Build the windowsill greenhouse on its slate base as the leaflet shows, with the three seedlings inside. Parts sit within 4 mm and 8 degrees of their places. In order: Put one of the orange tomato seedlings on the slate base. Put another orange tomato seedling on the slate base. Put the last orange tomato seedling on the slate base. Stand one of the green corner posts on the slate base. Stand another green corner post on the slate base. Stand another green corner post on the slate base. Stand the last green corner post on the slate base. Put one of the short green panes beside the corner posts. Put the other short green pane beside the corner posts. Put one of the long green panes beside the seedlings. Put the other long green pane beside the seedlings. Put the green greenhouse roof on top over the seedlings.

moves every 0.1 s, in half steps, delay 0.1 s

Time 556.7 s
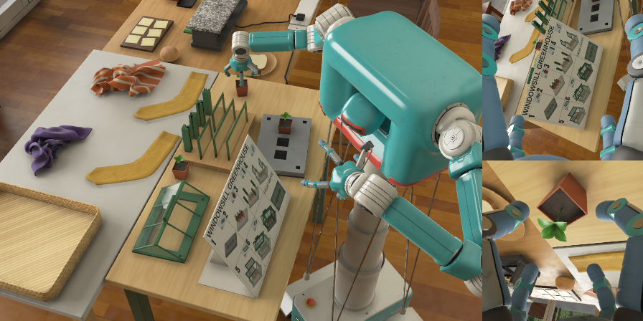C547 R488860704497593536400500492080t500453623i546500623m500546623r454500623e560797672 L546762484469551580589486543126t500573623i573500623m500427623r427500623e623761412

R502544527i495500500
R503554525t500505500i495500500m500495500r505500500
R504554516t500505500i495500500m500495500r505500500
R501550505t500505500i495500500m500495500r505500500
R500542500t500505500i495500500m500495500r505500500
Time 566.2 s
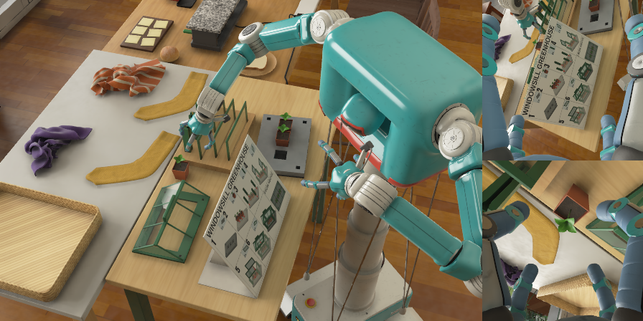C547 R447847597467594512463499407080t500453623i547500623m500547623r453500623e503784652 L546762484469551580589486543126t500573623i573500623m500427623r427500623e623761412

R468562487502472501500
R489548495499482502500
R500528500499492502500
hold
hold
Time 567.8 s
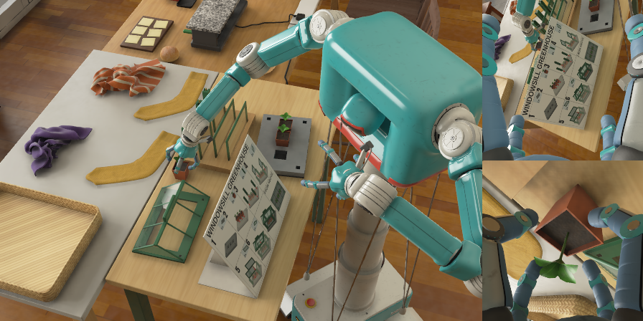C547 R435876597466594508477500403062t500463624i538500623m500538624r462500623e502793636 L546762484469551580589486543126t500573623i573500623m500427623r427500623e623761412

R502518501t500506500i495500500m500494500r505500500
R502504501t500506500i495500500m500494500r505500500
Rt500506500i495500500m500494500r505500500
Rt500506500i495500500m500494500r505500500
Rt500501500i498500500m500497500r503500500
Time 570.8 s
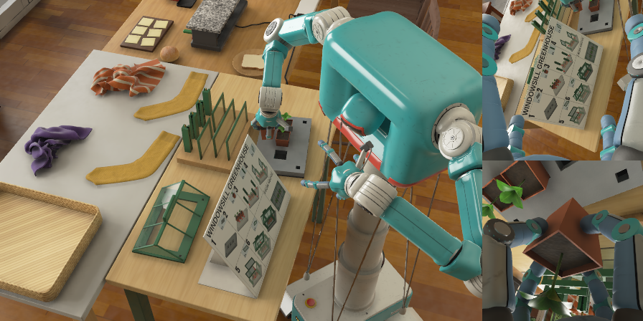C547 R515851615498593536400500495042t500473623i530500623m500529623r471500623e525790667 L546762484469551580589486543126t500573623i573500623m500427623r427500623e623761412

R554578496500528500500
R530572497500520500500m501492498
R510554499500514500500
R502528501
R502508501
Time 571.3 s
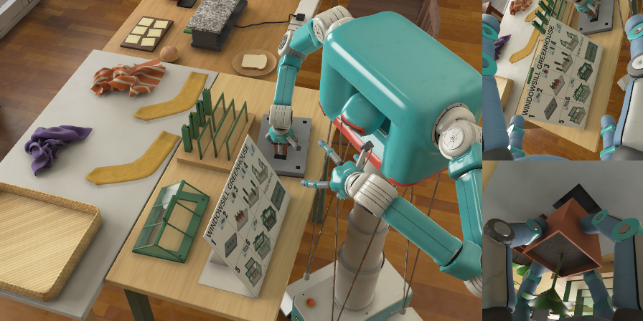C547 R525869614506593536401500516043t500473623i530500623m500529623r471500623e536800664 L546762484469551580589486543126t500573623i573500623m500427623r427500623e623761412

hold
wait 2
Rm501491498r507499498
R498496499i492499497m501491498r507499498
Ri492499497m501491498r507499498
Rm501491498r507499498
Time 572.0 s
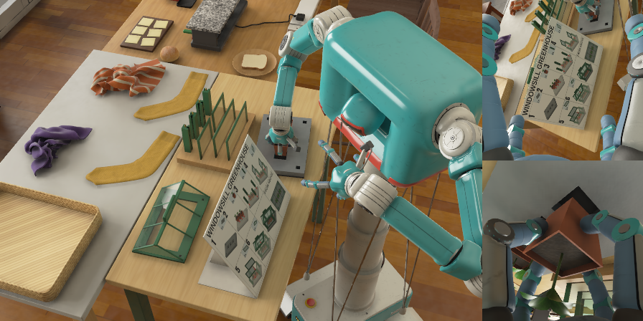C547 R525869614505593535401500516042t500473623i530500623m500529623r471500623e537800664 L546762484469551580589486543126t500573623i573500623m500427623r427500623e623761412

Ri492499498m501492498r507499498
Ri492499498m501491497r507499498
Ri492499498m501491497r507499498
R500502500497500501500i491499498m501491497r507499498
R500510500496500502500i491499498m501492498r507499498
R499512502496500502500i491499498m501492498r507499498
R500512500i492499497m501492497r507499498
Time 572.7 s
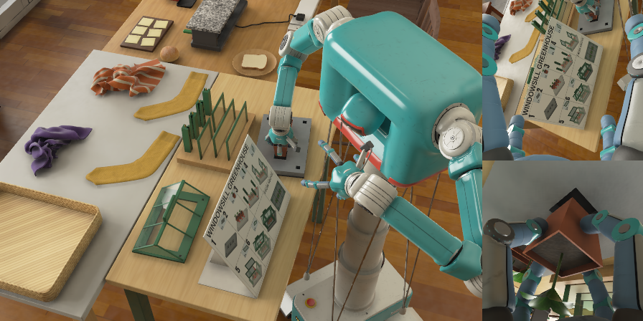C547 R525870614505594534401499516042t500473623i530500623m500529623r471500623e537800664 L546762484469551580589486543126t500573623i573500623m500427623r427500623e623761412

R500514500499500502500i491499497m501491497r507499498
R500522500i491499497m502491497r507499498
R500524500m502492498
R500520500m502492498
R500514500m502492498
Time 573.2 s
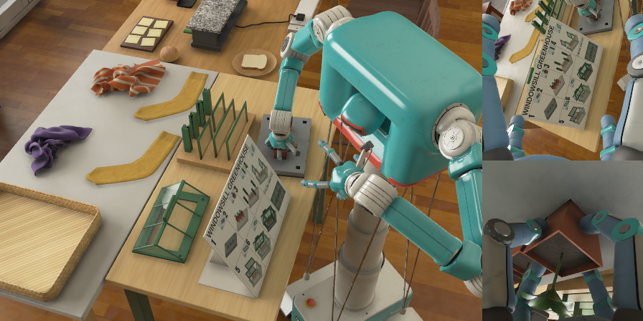C547 R525876614504594533401499516042t500473623i530500623m500529623r471500623e538801663 L546762484469551580589486543126t500573623i573500623m500427623r427500623e623761412

Ri492499497m502492497r507499498
Ri492499497m502492497r507499498
Ri492499498m502491498r507499498
Ri492499498m502492498r507499498
Rt500503499i496500499m501496499r503500499
Rt500499500i499500500m500500499r501500500
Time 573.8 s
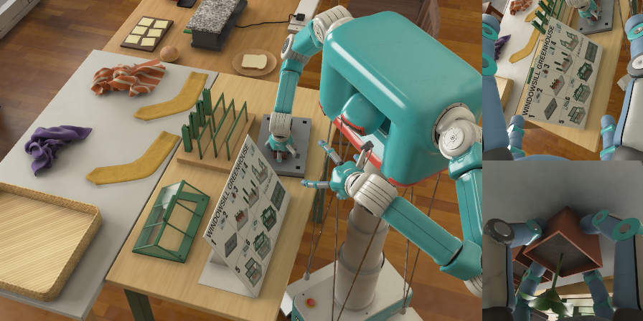C547 R525878614504594533401499516043t500473623i530500623m500529623r471500623e539802662 L546762484469551580589486543126t500573623i573500623m500427623r427500623e623761412

Rt500498500i501500500m500501500r499500500
Rt500497500i503500500m500503500r497500500
Rt500496500i504500500m500504500r496500500
hold
Ri501500500m500501500
R502498501i499500500
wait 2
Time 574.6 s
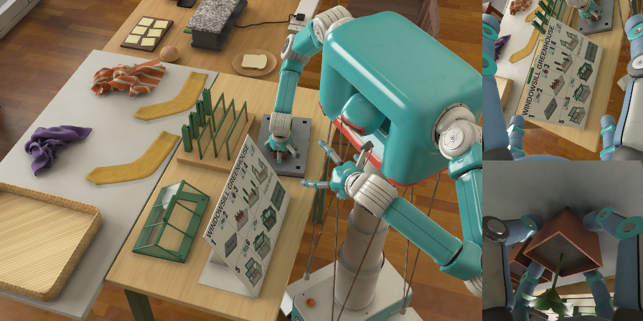C547 R525878614504594533401499516052t500468623i533500623m500533623r466500623e539802662 L546762484469551580589486543126t500573623i573500623m500427623r427500623e623761412

R500474500
R500446500
R495424492e479482511
R489414487
R486420484t500498500r501500500
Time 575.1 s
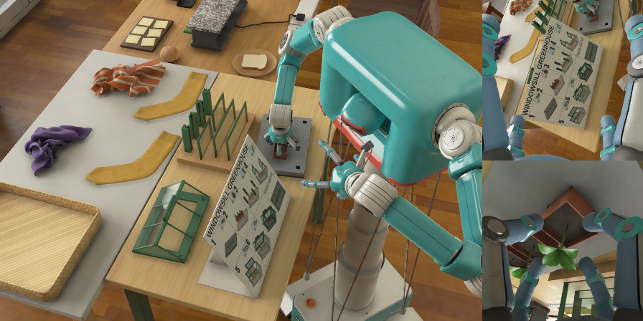C547 R524865613504594533401498516052t500468623i533500623m500533623r466500623e537800664 L546762484469551580589486543126t500573623i573500623m500427623r427500623e623761412

R490438489e469486497
R506458506i501500500m500501500e470474510
R519474523e491470523
R518488520
hold
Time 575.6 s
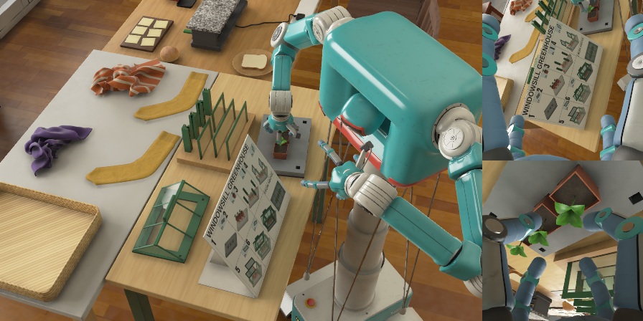C547 R524853614504594533401498516054t500466623i533500623m500534623r467500623e531794667 L546762484469551580589486543126t500573623i573500623m500427623r427500623e623761412

hold
hold
hold
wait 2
R502498501
hold
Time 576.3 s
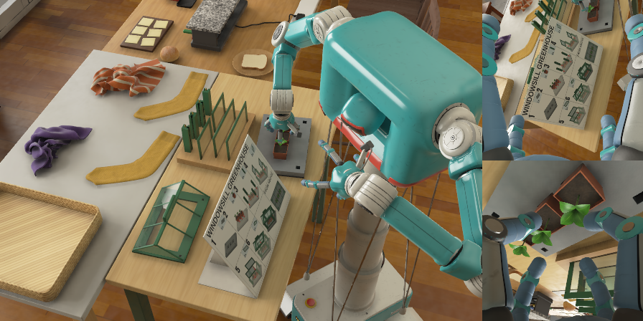C547 R525853614504594533401499516055t500466623i534500623m500534623r467500623e531793668 L546762484469551580589486543126t500573623i573500623m500427623r427500623e623761412

hold
Rt500498501i503500501m500502501r496500501
Rt500489503i516500503m500511503r486500502
Rt500478503i539500499m500525503r464500500
Rt500467500i549500492m500533500r445500488
Rt500474498i542500487m500529497r452500484
Rt500482496i526500488
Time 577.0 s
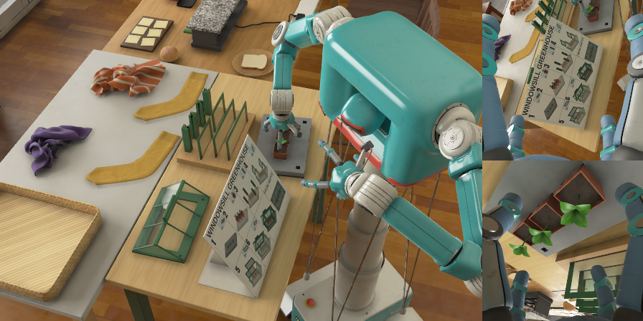C547 R525853614504594533401499516107t500440626i573500623m500560626r426500622e531793668 L546762484469551580589486543126t500573623i573500623m500427623r427500623e623761412

Rt500492497r487500491
Ri508500494r493500495
Ri507500495r497500498
Rt500501500m500498500r499500499
R492496509497500501500t500513500m500490500
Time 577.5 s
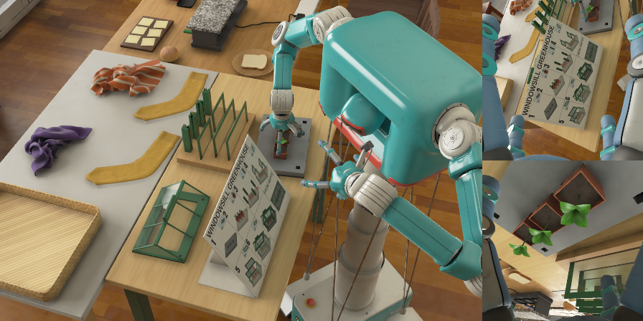C547 R525853614504594533401499516126t500427623i594500610m500572623r404500609e531793668 L546762484469551580589486543126t500573623i573500623m500427623r427500623e623761412

R480494521495500501500i501500499m500488500
R466492536490502501500t500512500m500489500r499500499
R454490549486502503500t500507500m500489500
R445488556484502504500t500505500m500489500
R443486559481502505500t500505500m500489500
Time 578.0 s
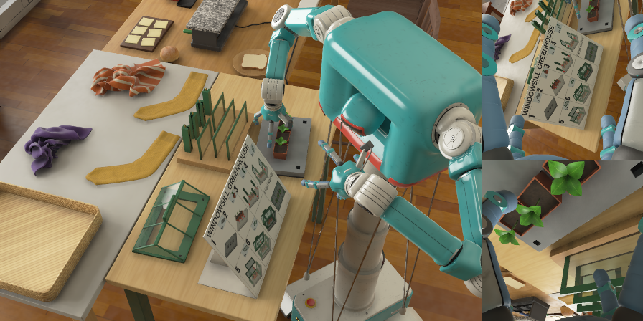C547 R516852623503597524401498517100t500443623i595500610m500556624r404500609e532782676 L546762484469551580589486543126t500573623i573500623m500427623r427500623e623761412

R441486558481504505500t500505500m500489500
R441486558478504505500t500507500m500489500
R441486558478502505500t500508500m500489500
R441486558478502505500t500508500m500488500
R441486558475504506500t500508500m500488500e500428507
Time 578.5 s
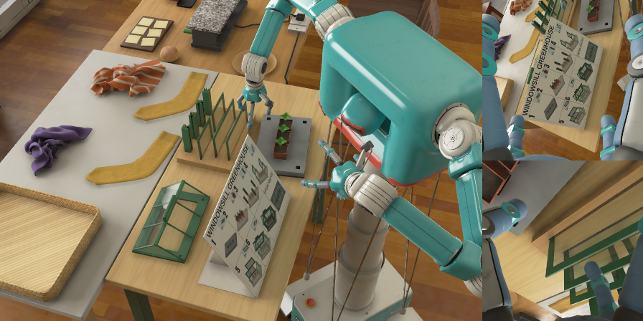C547 R500849639499600505402498520075t500452623i595500610m500541624r404500608e534757686 L546762484469551580589486543126t500573623i573500623m500427623r427500623e623761412

R441486558475504506500t500507500m500494500
R440486560477504507500t500511500m500495500
R440488560477504507500t500509500m500498500
R440486560477502507500t500503499i501500499m500492498r501500501
R442486561478502505500t500504500i502500498m500498500r499500500
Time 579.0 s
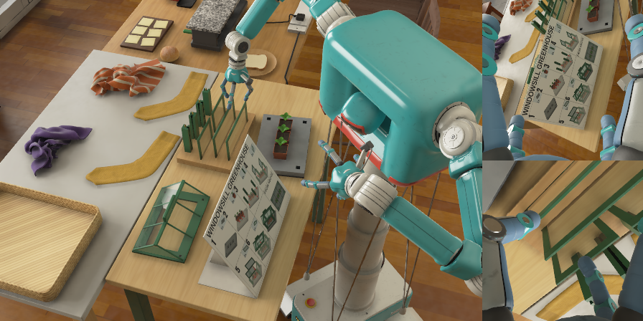C547 R483845655493598483403498525053t500466623i595500610m500531624r404500608e535744688 L546762484469551580589486543126t500573623i573500623m500427623r427500623e623761412

R443486559478504505500t500503499m500496499r500500501
R444488557478502505500t500501500i502500498m500502500
R443488559481502505500t500502500i503500497m500502500
R442488561481502505500
R446498558482502506500t500502500r499500499
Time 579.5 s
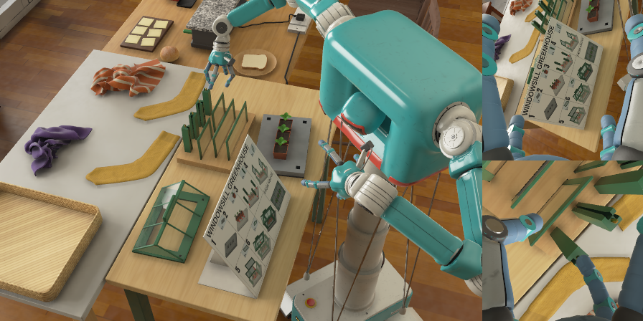C547 R467842671489592463404499528048t500468623i594500610m500529623r404500609e537757687 L546762484469551580589486543126t500573623i573500623m500427623r427500623e623761412

R452514553484504504500
R466526536489502503500
R484530518493502503500
R498520508497502501500
hold
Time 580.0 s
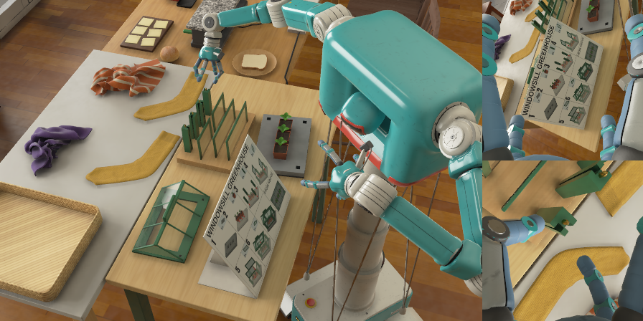C547 R457848680485586452405500530047t500469623i594500610m500530623r404500608e526772678 L546762484469551580589486543126t500573623i573500623m500427623r427500623e623761412

hold
hold
R500514496t500501500i502500498m500499500
R500528488t500504500m500496500
R498538480
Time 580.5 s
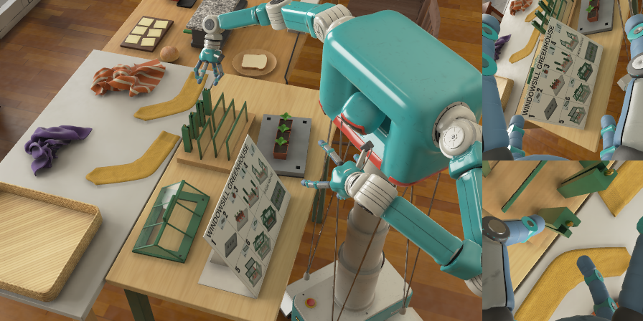C547 R458850679485587452405500530047t500470623i594500610m500530623r404500608e525774677 L546762484469551580589486543126t500573623i573500623m500427623r427500623e623761412

R495538478t500504500m500496500
R495534481t500504500m500496500
R495524485t500504500m500496500
R497512489t500504500m500496500
R501502498502500501500t500504500m500496500
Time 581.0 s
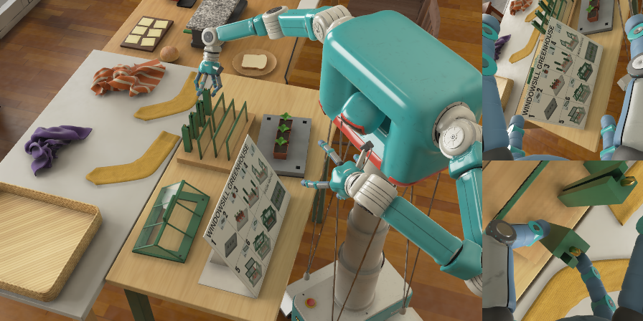C547 R456859674485587452405500530035t500476623i594500611m500524623r404500608e523780672 L546762484469551580589486543126t500573623i573500623m500427623r427500623e623761412

R502498501t500504500m500496500
Rt500504500m500496500
Rt500504500m500496500
Rt500504500m500495500
Rt500504500m500495500
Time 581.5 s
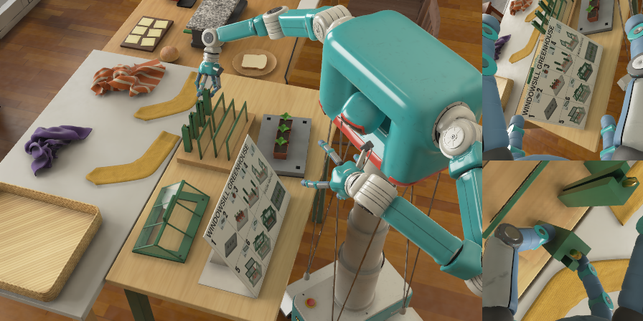C547 R456860674485587453405500530023t500482623i594500611m500519623r404500608e523780672 L546762484469551580589486543126t500573623i573500623m500427623r427500623e623761412

Rm500498500
Rt500508496i502500499m500488494r502500502
Rt500516490i499500501m500476485r505500504
Rt500522486i496500503m500468477
R500494500i495500504m500470478r505500504
R502476501i495500504m500469478r505500504
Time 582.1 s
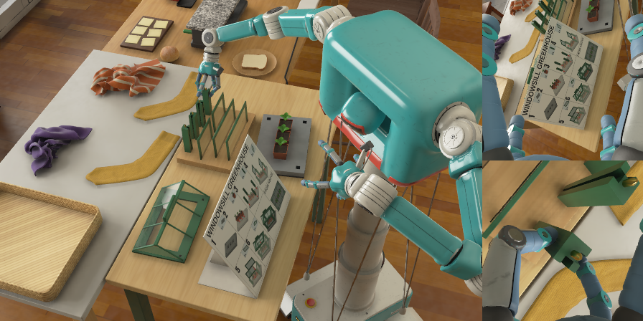C547 R456860674485587453405500530018t500485622i593500611m500516622r407500611e523780672 L546762484469551580589486543126t500573623i573500623m500427623r427500623e623761412

R502456501i495500504m500470479r505500504
R502434497i494500504r506500504
R505418491i496500503r506500504
R514408478r506500504e536430548
R521406461i497500502r506500503e540418546
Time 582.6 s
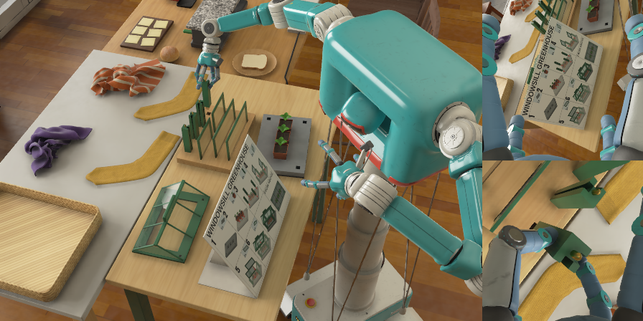C547 R457846673485587453405500530017t500485622i585500617m500516622r414500616e529772680 L546762484469551580589486543126t500573623i573500623m500427623r427500623e623761412

R530416439498498499500i499500500r506500503
R538428422
R544444412497498501500i499500500r505500502
R547456407i496500502
R547466407498498499500i494500503e512452507
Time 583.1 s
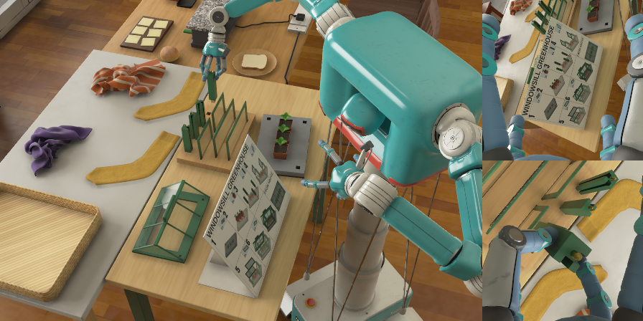C547 R465826656485587453404499530017t500485622i583500618m500516622r422500620e539751689 L546762484469551580589486543126t500573623i573500623m500427623r427500623e623761412

R545476410 Le503494499
R532504435500498500500
R516526465i496500502
R507522488
R501506498
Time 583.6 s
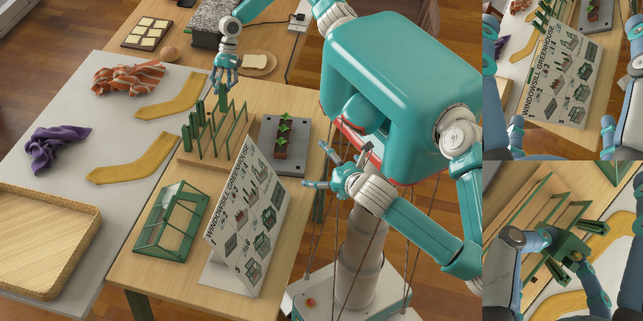C547 R474824637485587453404499529017t500485622i578500621m500516622r424500621e539743689 L546762484469551580589486543126t500573623i573500623m500427623r427500623e623761412

hold
hold
hold
B500500506
B500500517
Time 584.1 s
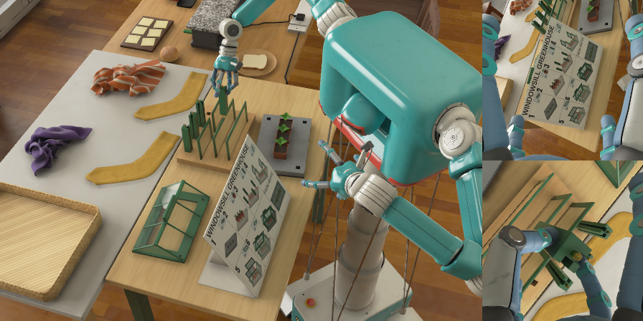C547 R474825636485587452404499528017t500485622i575500622m500516622r424500621e539743689 L546762484469551580589486543126t500573623i573500623m500427623r427500623e623761412

B500500531
R501496498 B500501542
R499498497 L501498498 B500502552
R499498497500498500500 B500502561
L501498498 B500503569
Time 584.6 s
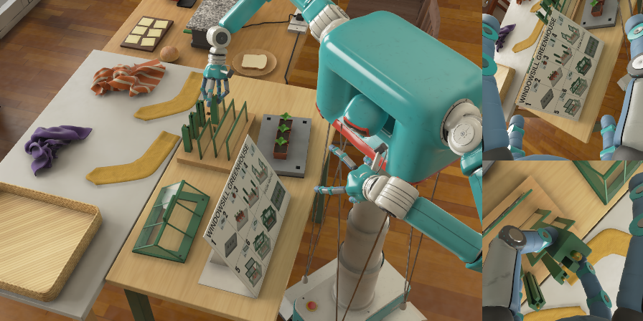C547 R465825622491587451401499517017t500485622i575500622m500516622r424500621e523743682 L554762479460551576584487553126t500573623i573500623m500427623r427500623e639761416

R500498500 B500504573
L502498501 B500506577
B500507578
B500508576
B499510573
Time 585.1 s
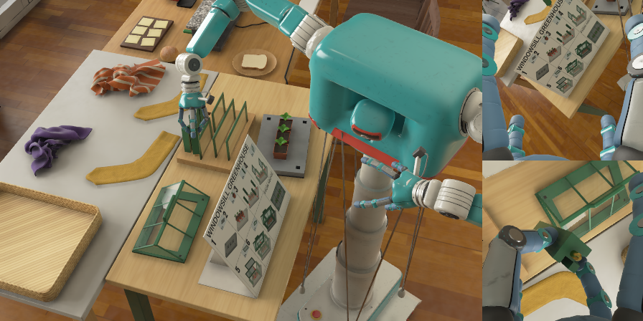C547 R450825585505587450401499489017t500485622i575500622m500516622r424500621e490744658 L575762471441551563566487574126t500573623i573500623m500427623r427500623e673761433

B499512566
B498513558
B497515548
R501498503 B496516539
B496518530
